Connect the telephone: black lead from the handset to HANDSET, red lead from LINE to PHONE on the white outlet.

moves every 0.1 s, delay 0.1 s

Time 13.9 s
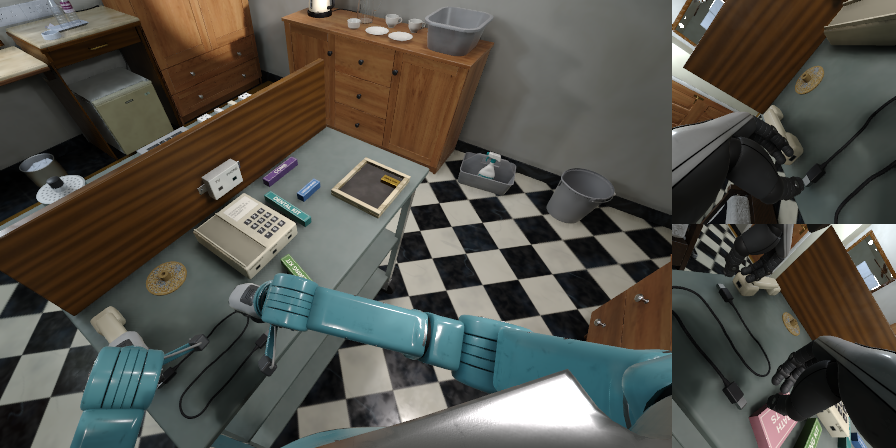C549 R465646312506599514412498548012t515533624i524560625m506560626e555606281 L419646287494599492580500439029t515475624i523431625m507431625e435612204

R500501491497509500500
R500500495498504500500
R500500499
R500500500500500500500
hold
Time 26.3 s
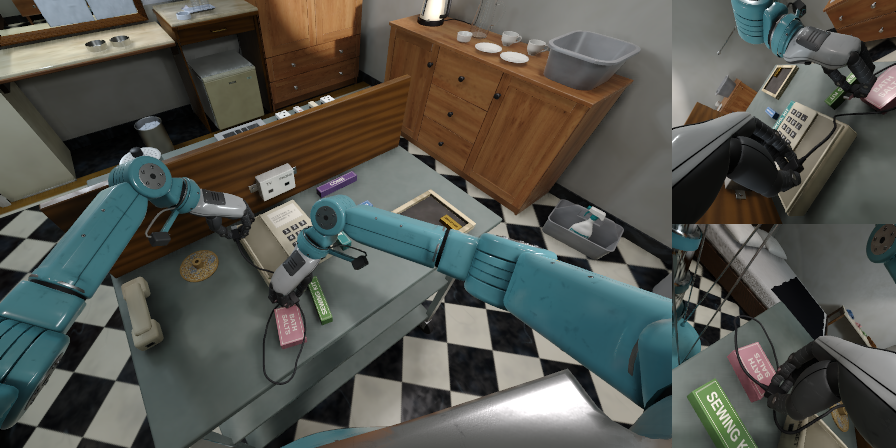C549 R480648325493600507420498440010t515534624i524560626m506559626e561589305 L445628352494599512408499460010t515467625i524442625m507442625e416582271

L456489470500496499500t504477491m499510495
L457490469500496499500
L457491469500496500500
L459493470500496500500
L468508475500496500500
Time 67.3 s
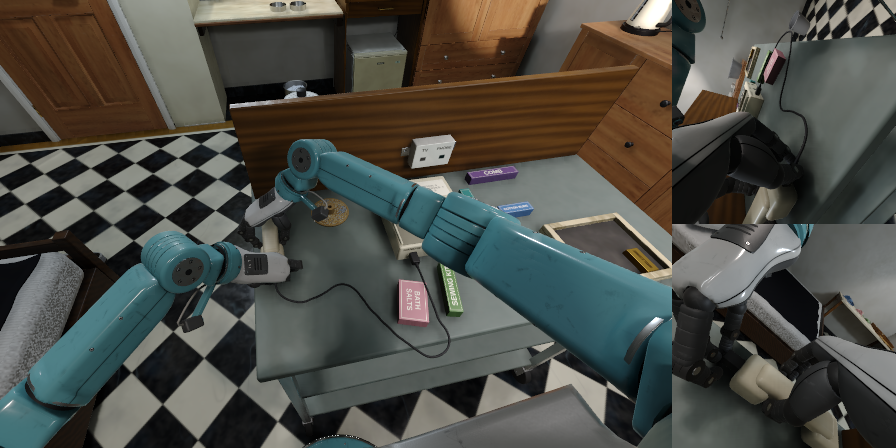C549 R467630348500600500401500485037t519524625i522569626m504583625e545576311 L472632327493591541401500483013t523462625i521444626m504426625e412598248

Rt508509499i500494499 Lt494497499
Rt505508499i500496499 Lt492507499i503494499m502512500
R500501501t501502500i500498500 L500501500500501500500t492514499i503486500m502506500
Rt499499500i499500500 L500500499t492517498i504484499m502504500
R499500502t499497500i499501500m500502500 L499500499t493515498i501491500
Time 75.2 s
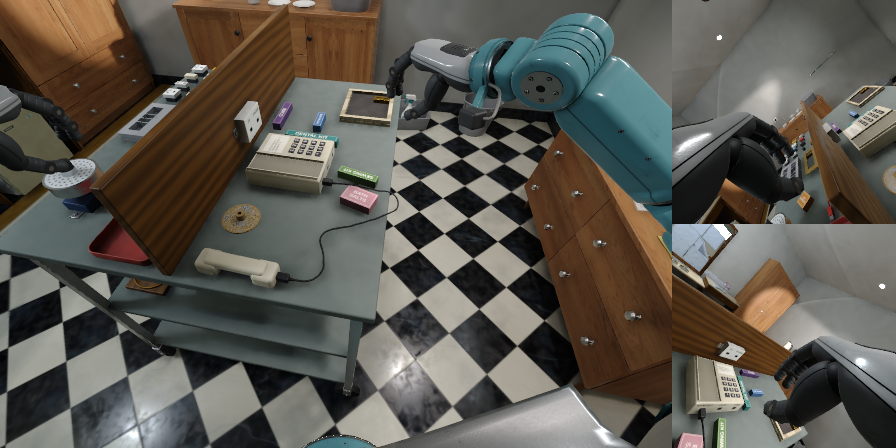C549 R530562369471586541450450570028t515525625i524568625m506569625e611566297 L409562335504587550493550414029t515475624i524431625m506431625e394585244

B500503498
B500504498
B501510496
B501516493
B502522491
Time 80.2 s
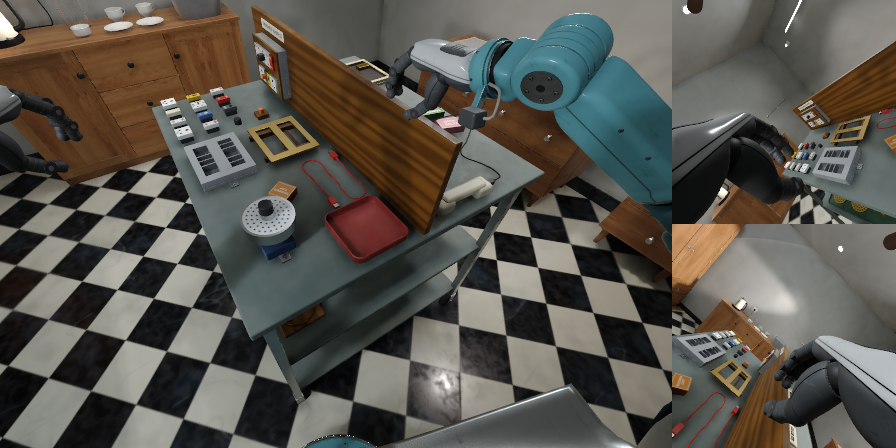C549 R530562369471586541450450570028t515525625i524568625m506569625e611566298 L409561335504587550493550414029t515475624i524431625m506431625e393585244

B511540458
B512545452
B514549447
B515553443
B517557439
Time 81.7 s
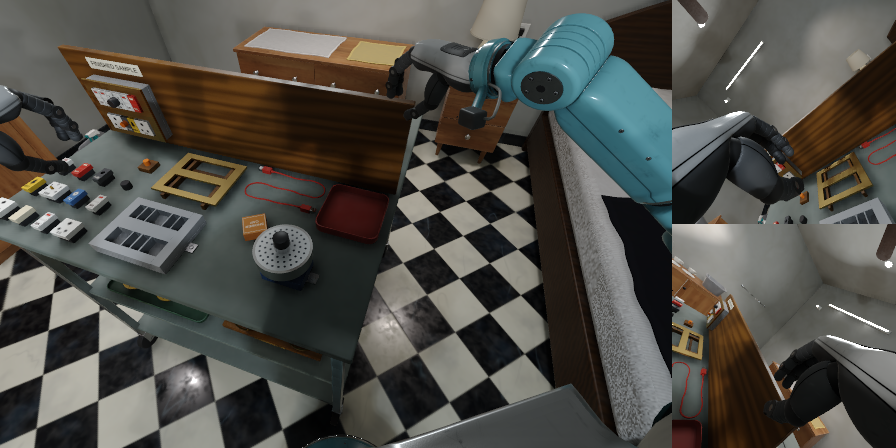C549 R530562369471586541450450570028t515525625i524568625m506569625e611566298 L409561335504587550493550414029t515475624i524431625m506431625e393585244

B518560435
B517558438
B515554442
B514550447
B513545452
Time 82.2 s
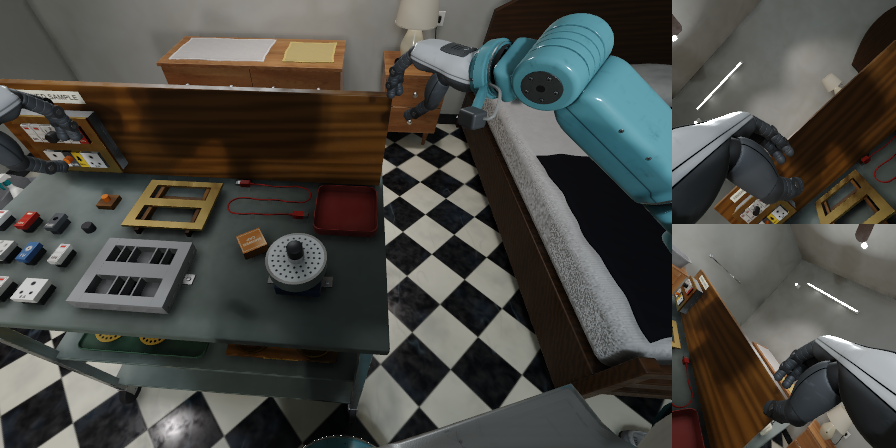C549 R530562369471586541450450570028t515525625i524568625m506569625e611566297 L409562335504587550493550414029t515475624i524431625m506431625e394585244

B511540457
B509534463
B507529470
B506523476
B504517482
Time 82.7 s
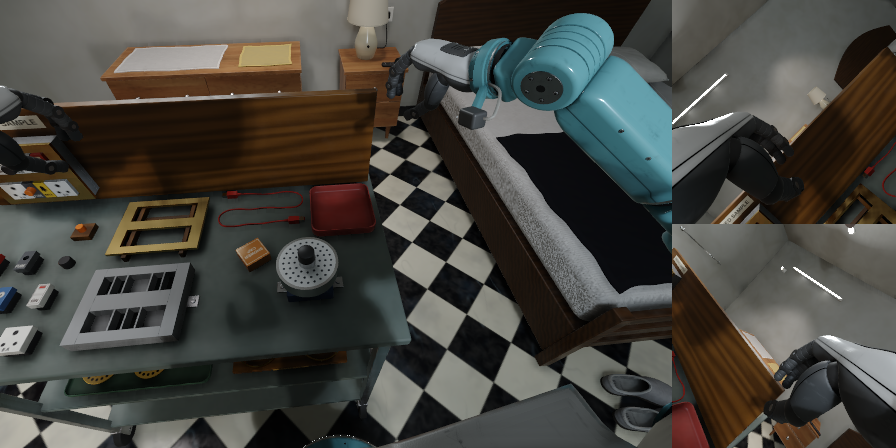C549 R530562369471586541450450570028t515525625i524568625m506569625e611566297 L409562335504587550493550414029t515475624i524431625m506431625e393585244

B502510489
hold
hold
hold
hold
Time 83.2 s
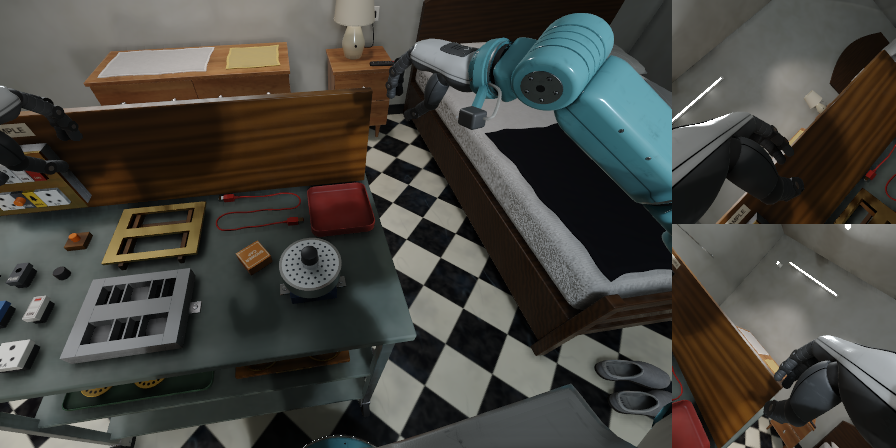C549 R530562369471586541450450570028t515525625i524568625m506569625e611566298 L409561335504587550493550414029t515475624i524431625m506431625e393585244

hold
hold
hold
R491510500498503498500
R481520499496506496500
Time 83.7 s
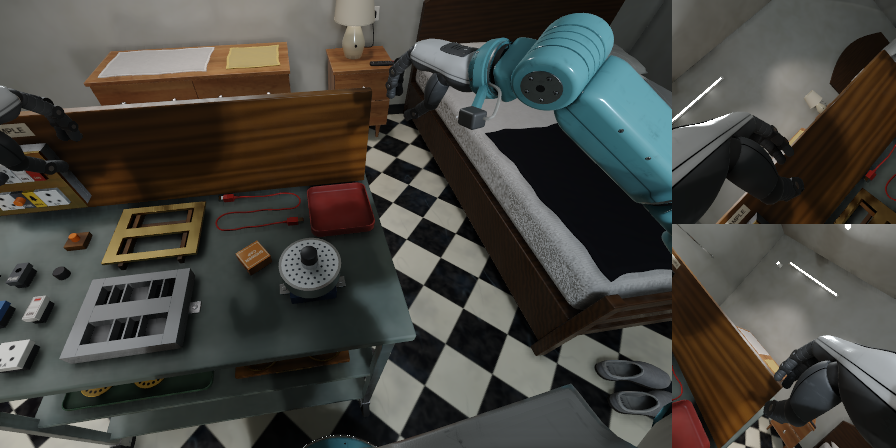C549 R530562369471587541450450571028t515525625i524568625m506569625e611566298 L409561335504587550493550414029t515475624i524431625m506431625e393585244

R472530498495508494500
R467536498494509493500
R464539498493510492500
R463540499492511492500
R463540499492511492500
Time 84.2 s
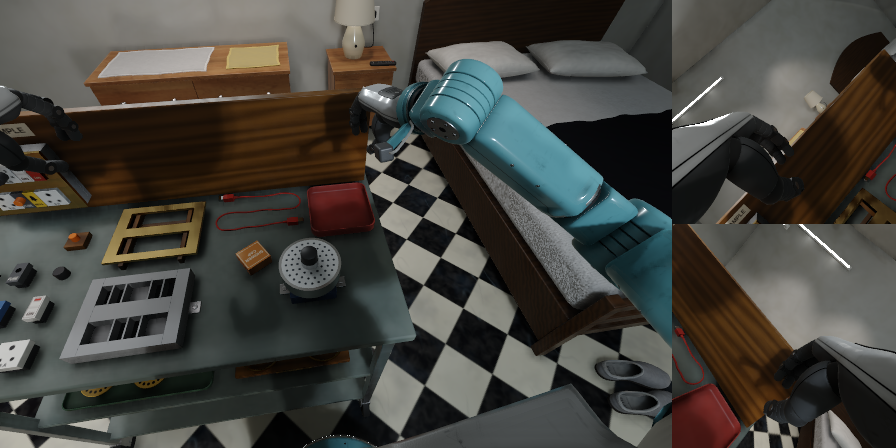C549 R514580368489593534457465583028t515525625i524568625m506569625e594575305 L409561335504587550493550414029t515475624i524431625m506431625e393585244

R464540498492511492500
R464540498492511493500
R464541498491511493500
R464541499491511493500
R464540499491511494500e450500500
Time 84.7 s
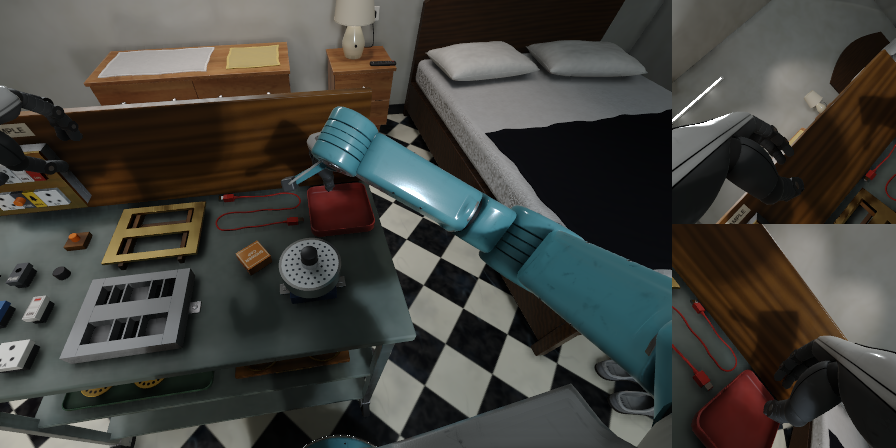C549 R495603366508598518472485595028t515525625i524568625m506569625e566581309 L409561335504587550493550414029t515475624i524431625m506431625e393585244

R467537499492510495500
R471533499493508495500
R478525499495506497500
R486517499497504498500
R494508500498502499500
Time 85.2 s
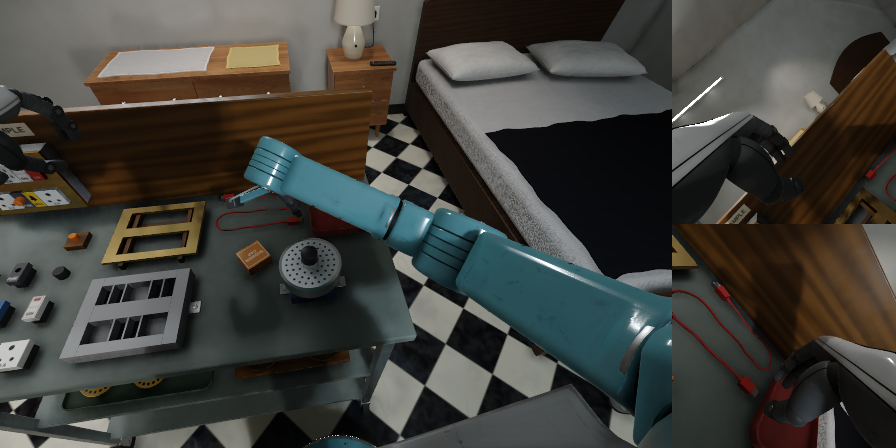C549 R480620365518598503487499599028t515525625i524568625m506569625e542580307 L409561335504587550493550414029t515475624i524431625m506431625e393585244

R498502501
hold
hold
hold
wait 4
R496511504500499500500t500503499m500499500
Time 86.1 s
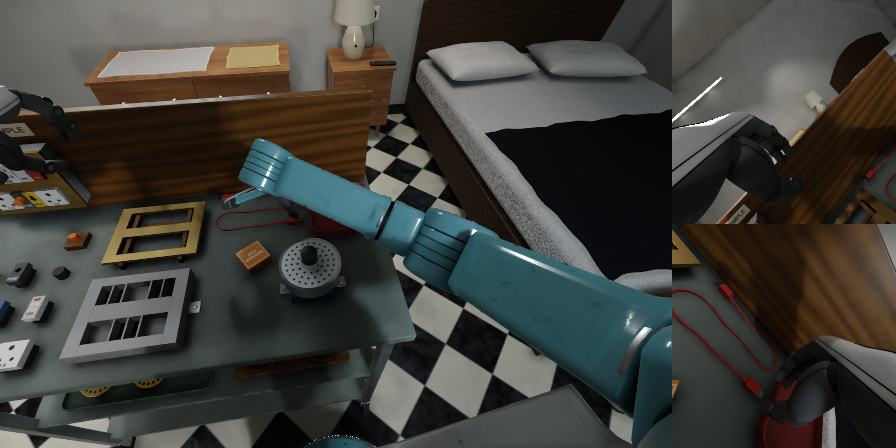C549 R479621365519598502488500599028t515525625i524568625m506569625e539579307 L409561335504587550493550414029t515475624i524431625m506431625e393585244

R491522507500498500500t500508498i500498500m500497499e490496498
R491524506500498500500t500503499i500501500m500499499e491493500
R494521505t500506499i500498500m500497499e494493502
R497518503t500497501i500499500m500500501e496495502
R499515501500499500500e498497501
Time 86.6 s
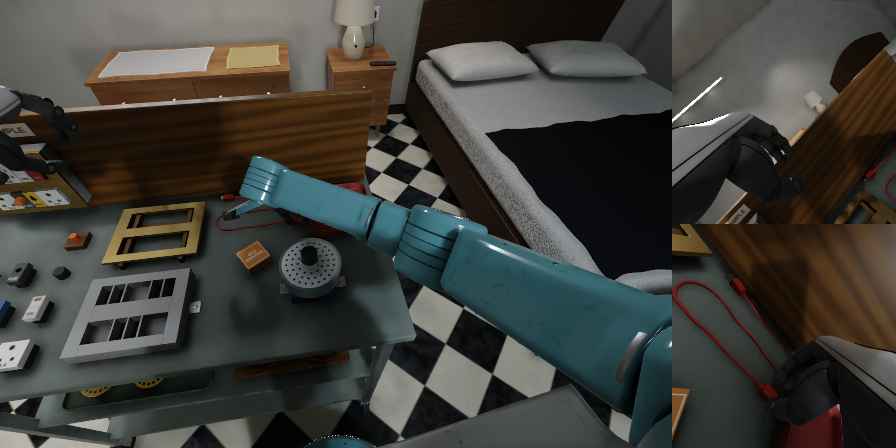C549 R476631368519598503486500599021t516531623i524568625m506566624e535577307 L409561335504587550493550414029t515475624i524431625m506431625e393585244

R500508500e500498500
R500503500
hold
hold
Rt500503500i500499501m500497500
Rt500505500i500497501m500494500
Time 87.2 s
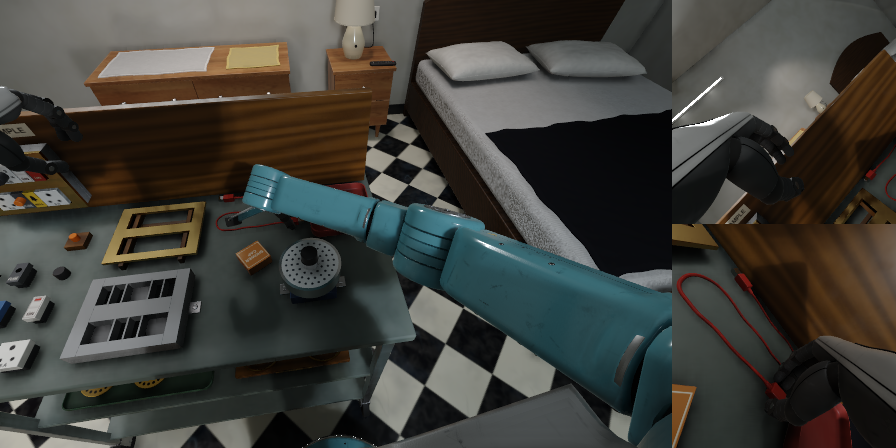C549 R476634368519598503485500599024t515528624i523566625m506567626e534576307 L409562335504587550493550414029t515475624i524431625m506431625e393585244

Ri500496500
Rt500504500i500494500m500494500
R500501500500500500500t500504500i500493500m500494500
Rt500499500m500499500
Rt500501499i500497499m500498499
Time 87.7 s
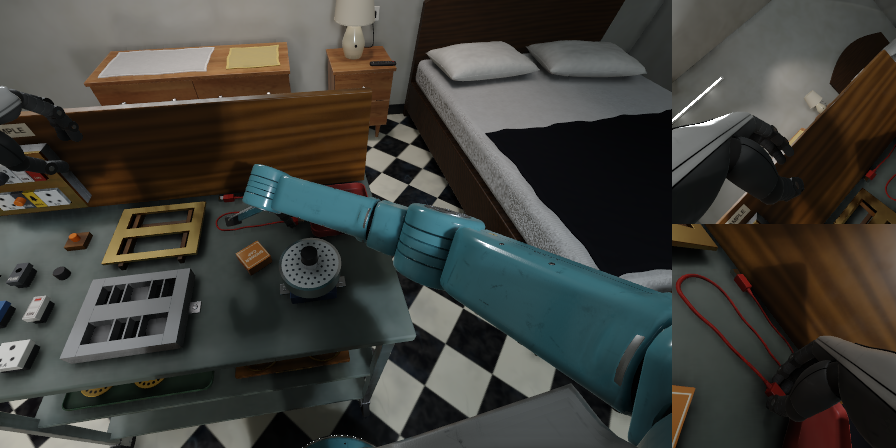C549 R476634368519598503485500599013t516532625i524561626m506560626e534576307 L409562335504587550493550414029t515475624i524431625m506431625e393585244

Rt500509497i500496498m500495497
Rt501518494i499493497m500492496
Rt502523492i498491496m499490495
hold
Ri498490497
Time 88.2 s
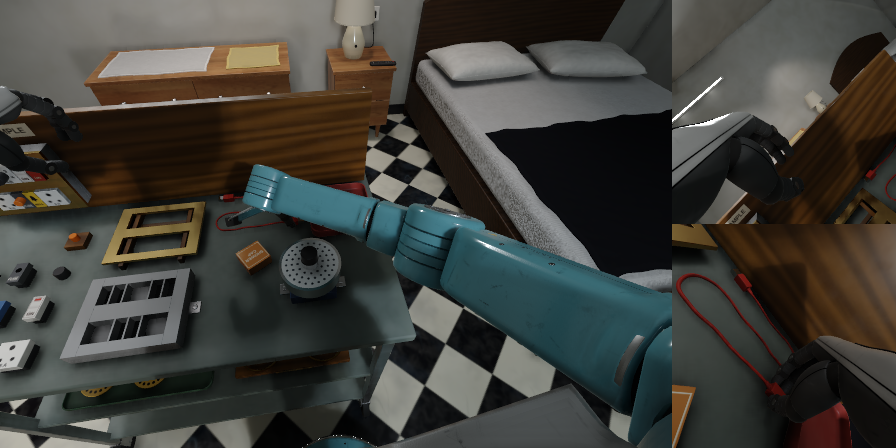C549 R476634368519598503485500599011t515533624i523559625m506559625e534576307 L409562335504587550493550414029t515475624i524431625m506431625e393585244

Rt502520493m500490496
Ri499490497
hold
R500498500
R500487500e505492507
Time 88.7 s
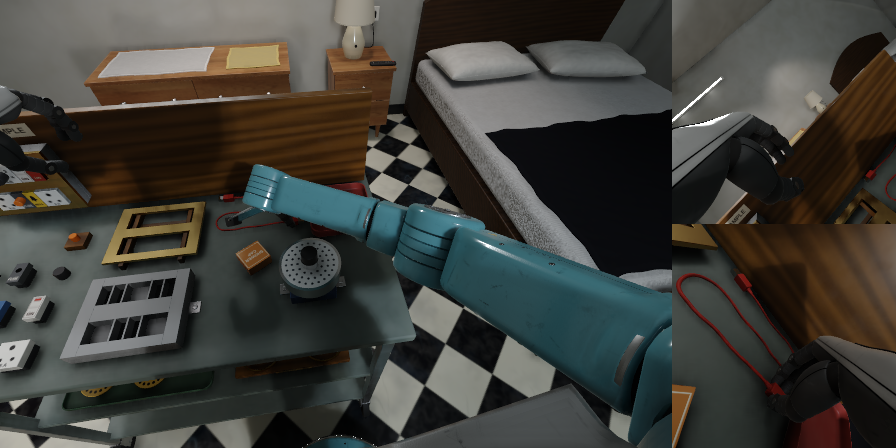C549 R476634368519598503485500599010t515533624i524559625m507559625e534576307 L409562335504587550493550414029t515475624i524431625m506431625e393585244

R501472500e510486512
R506461497e516486514
R512455494500501499500
R520456490500501498500
R525460487500501497500
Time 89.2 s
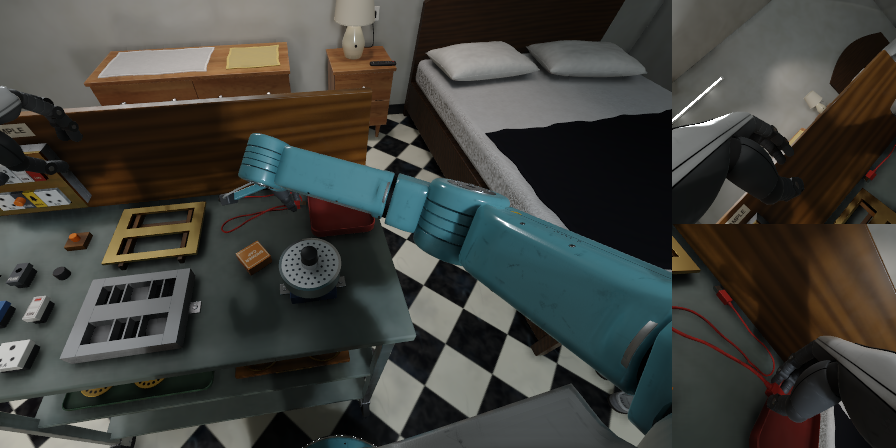C549 R479616366519598503486499599010t515533624i524559625m507559626e541571312 L409562335504587550493550414029t515475624i524431625m506431625e393585244

R528462487
R529462487500501497500
R529462486
R528462486499501497500e522486508
R528462486499501497500
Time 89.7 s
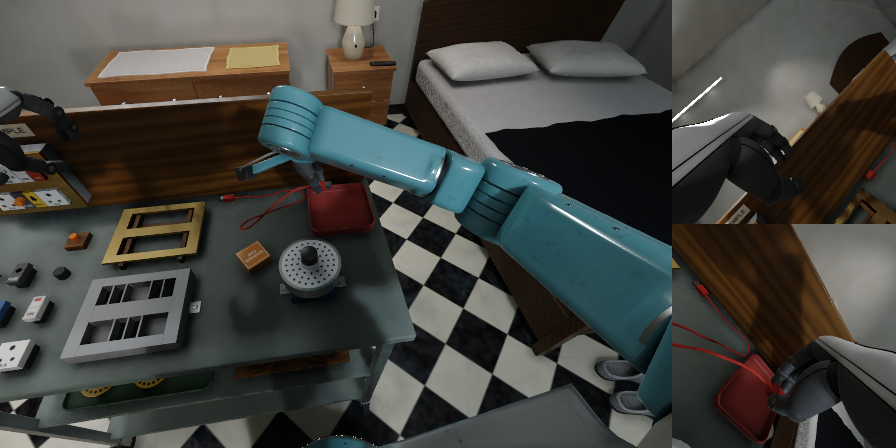C549 R495596359523597504487499599010t515533624i524559625m507559625e555567317 L409562335504587550493550414029t515475624i524431625m506431625e393585244

R528463486500501497500e520480507
R526464486500501497500e522470508
R524467486e524459509
R522471487499501498500e524456507
R521473489499501498500e521460503
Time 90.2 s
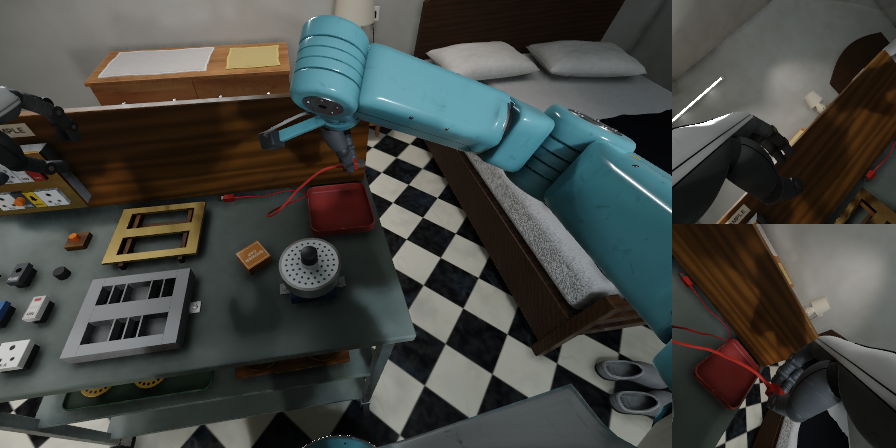C549 R509577351527596504488499599010t515533624i524559625m507559625e567553321 L409562335504587550493550414029t515475624i524431625m506431625e393585244

R519474489500501498500e519464500
R518475488e518468498
R518475488e516469496
R519475488499501498500t503521492e517468494
R519474488e517468492
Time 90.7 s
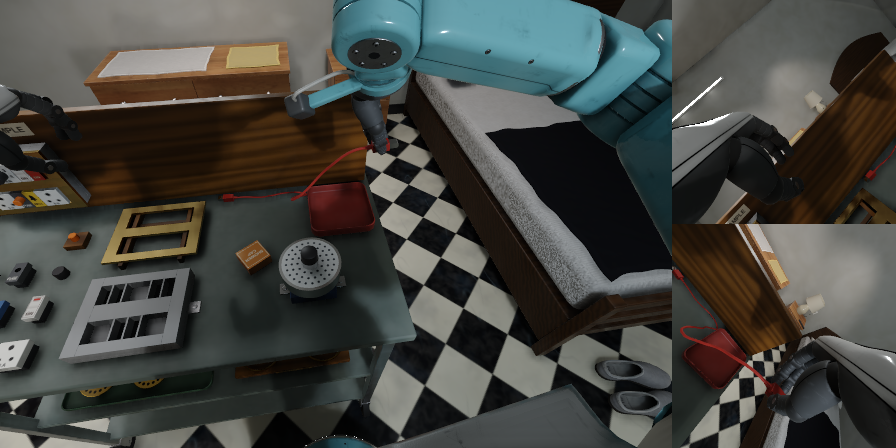C549 R519563345530595504489499599010t515533624i524559625m507559625e578534321 L409561335504587550493550414029t515475624i524431625m506431625e393585244

R518474488e516470491
R518475488500500499500e518470488
R518475488500500498500e516468486
R518475488e517470484
R517476488500501499500e516472483
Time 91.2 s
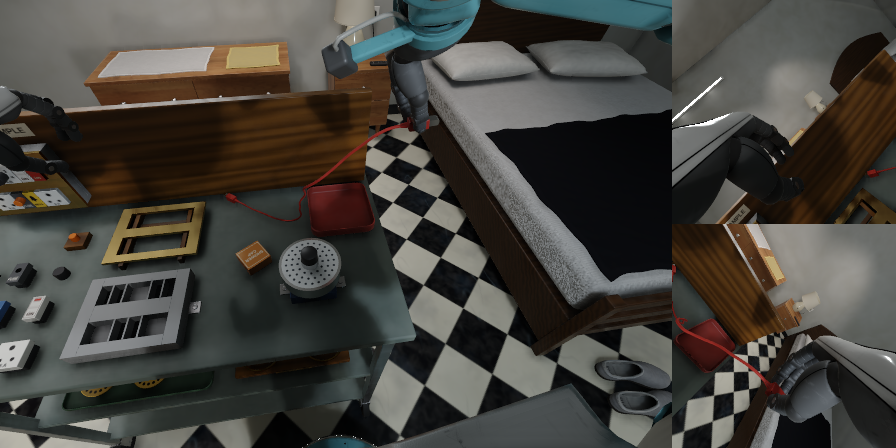C549 R529550339533594504489500599010t516534624i524559626m507559626e587518315 L409562335504587550493550414029t515475624i524431625m506431625e393585244

R515481490e513477484
R510486493e509482487
R505493497499500499500e504490493
hold
hold
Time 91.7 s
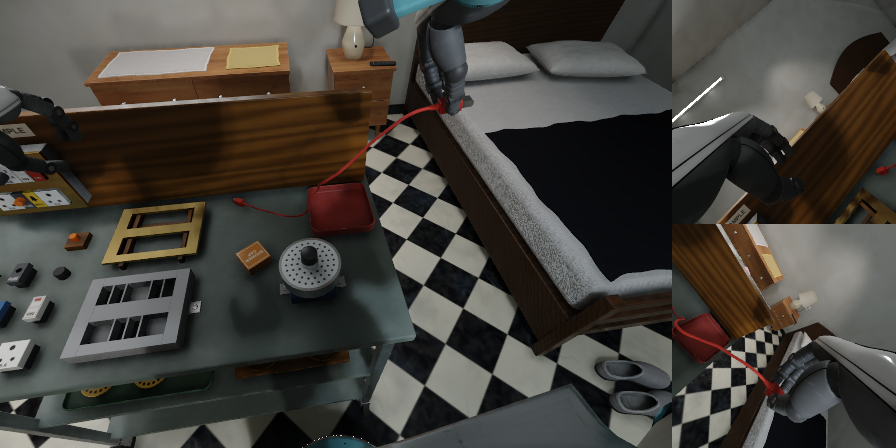C549 R535543335534594503490500600010t516534624i524559626m507559626e594507308 L409562335504587550493550414029t515475624i524431625m506431625e393585244

hold
hold
hold
hold
hold
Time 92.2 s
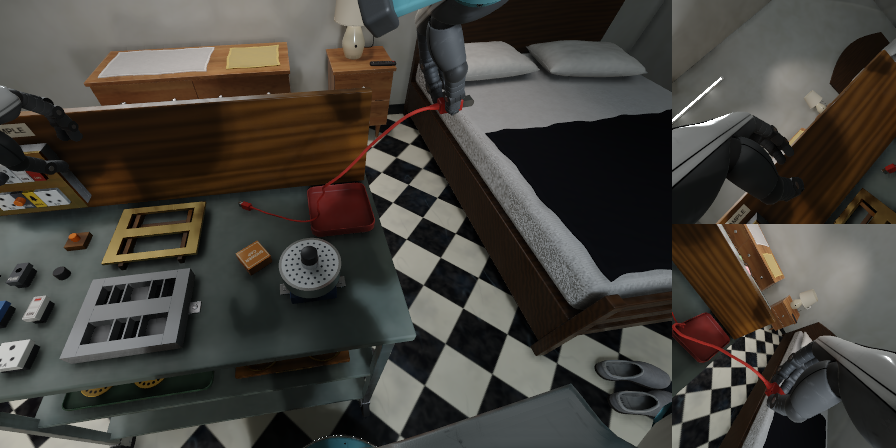C549 R535542335534594503490500600010t516534624i524559626m507559626e594507308 L409562335504587550493550414029t515475624i524431625m506431625e393585244

hold
hold
hold
hold
hold
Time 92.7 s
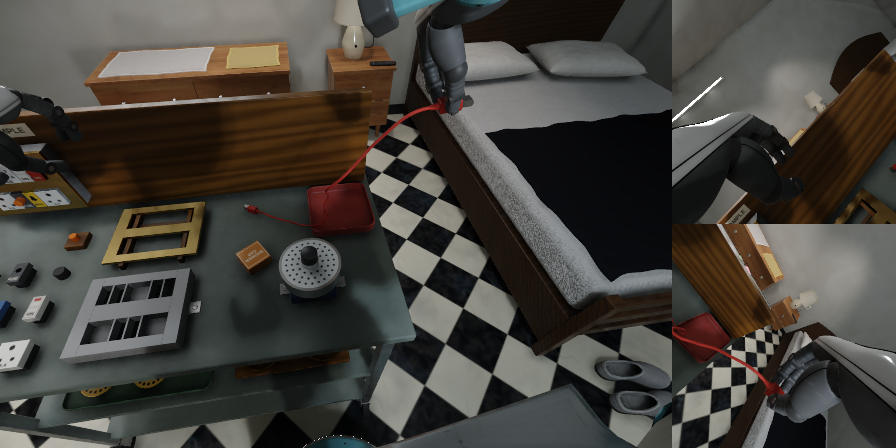C549 R535543335534594503490500600010t516534624i524559626m507559626e594507308 L409562335504587550493550414029t515475624i524431625m506431625e393585244

hold
hold
hold
hold
hold
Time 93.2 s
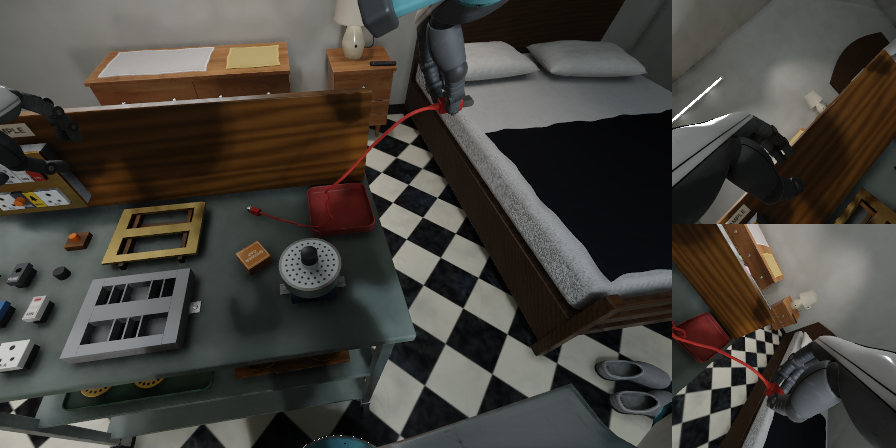C549 R535543335534594503490500600010t516534624i524559626m507559626e594507308 L409562335504587550493550414029t515475624i524431625m506431625e393585244

hold
hold
hold
hold
hold
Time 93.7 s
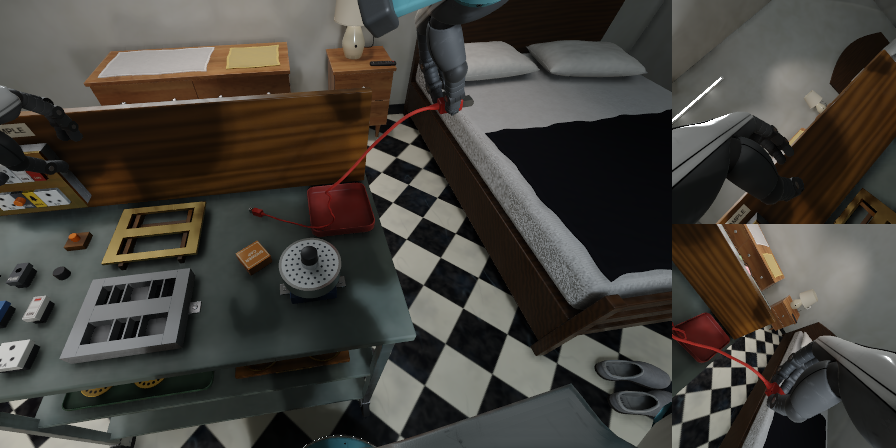C549 R535543335534594503490500600010t516534624i524559626m507559626e594507308 L409562335504587550493550414029t515475624i524431625m506431625e393585244

hold
hold
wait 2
R502497498500499501500 L507508506498501501500
R503495496500498502500e507495493 L515518513496502502500
R504494496500497502500e509493491 L522526519494503504500
